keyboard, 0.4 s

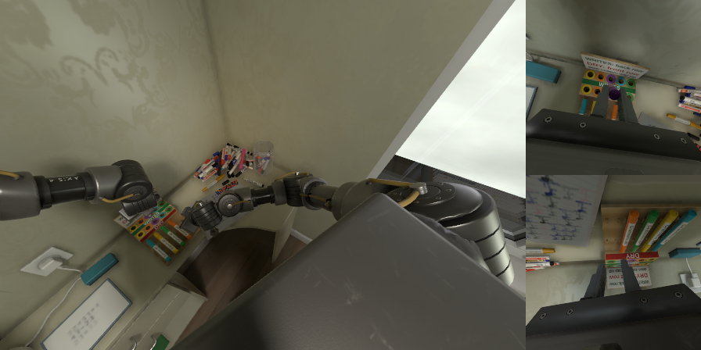R -309 653 326, -64 70 31, -35 9 -93, 27. L -451 572 330, -53 78 34, 54 1 84, 17. Base. Camera 759, 0 76 65, 100 0 0

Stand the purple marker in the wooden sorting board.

R> a3 f5 s6 k1 e1 l1 L> a18 f8 w11 j1 x17
